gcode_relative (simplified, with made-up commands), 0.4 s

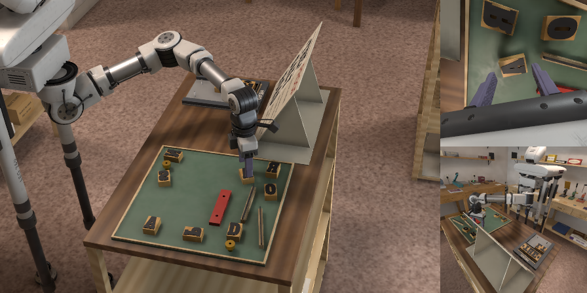R 802 -5 58, 1 -1 -100, 49 -87 2, 62. Base. Camera 1181 -1363 1226, -25 75 -61, 96 28 -5

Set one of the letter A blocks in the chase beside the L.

G91 G1 X0.2 Y0.9 Z-18.3
